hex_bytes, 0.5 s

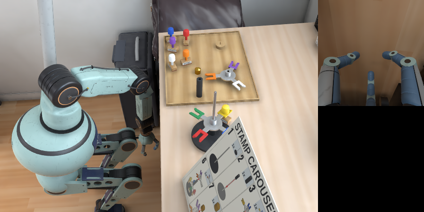R -181 1583 1095, -2 100 -3, 39 3 92, 62, tips 0 -39 147, 34 20 147, -34 19 147. Base. Camera 1644, -5 74 67, 100 7 0

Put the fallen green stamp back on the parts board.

2F35669347F282EC3B8FF800800800800800800800800800800800800
